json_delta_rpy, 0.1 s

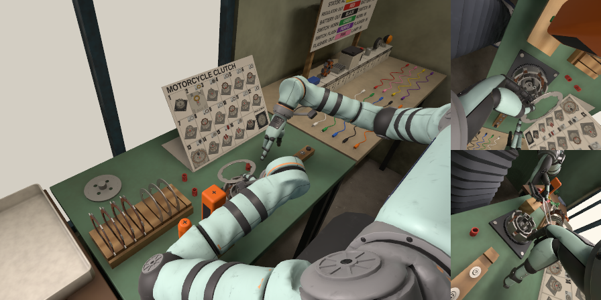R 453 -205 116, 0 0 -100, -9 100 0, 57, tips 13 -8 104, 13 87 105, 5 36 63. L 394 -19 161, 93 -27 -27, 31 15 94, 0, tips 13 -33 104, 20 -42 105, 5 -43 105. Base. Camera 77 412 709, 52 -56 -65, -70 -72 6

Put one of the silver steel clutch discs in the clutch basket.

{"left": {"position": {"x": -4.0, "y": -2.8, "z": -6.0}, "rotation": {"roll": 2.5, "pitch": -3.4, "yaw": -4.1}}}
